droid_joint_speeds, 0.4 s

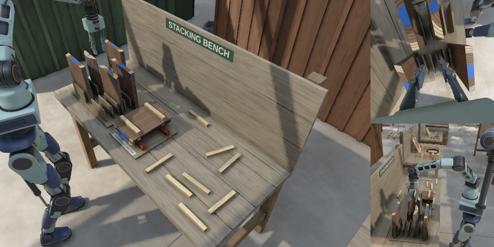R joints -73 46 -62 90 43 70 77, 475 297 313, 1 0 -100, -96 -30 0, 44. Torso joints 448. Base. Camera 278 -1242 1144, 31 65 -69, 90 -43 1

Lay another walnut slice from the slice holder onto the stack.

[0.02, 0.01, 0.01, -0.01, 0.00, 0.01, -0.01, 0.68, 0.000, -0.256, 0.057, 0.000]
